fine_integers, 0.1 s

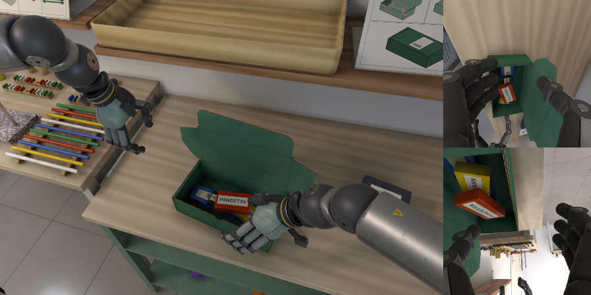R 477 -33 130, 0 65 -76, -100 0 0, 99, tips 0 -60 146, 23 57 147, 0 57 147, -23 57 147. L 518 263 259, 27 -10 -96, 96 1 27, 51, tips 0 35 145, 23 -33 146, 0 -33 147, -23 -33 146. Base. Camera 179 -173 763, 57 35 -75, 46 -88 -6
47728,-3250,13027,-18163,18066,6680,9858,0,-5957,14578,2303,5679,14685,0,5671,14677,-2303,5694,14687,51818,26262,25889,20399,20272,1761,5070,0,3508,14518,2303,-3314,14649,0,-3332,14659,-2303,-3320,14642,0,0,0

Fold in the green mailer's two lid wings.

46019,-862,11706,-17794,17674,7079,9815,0,-6256,14524,2303,5623,14685,0,5552,14627,-2303,5635,14687,54543,23706,29556,19884,19784,2985,5036,0,3464,14512,2303,-3282,14646,0,-3340,14664,-2303,-3388,14644,7,-1,1
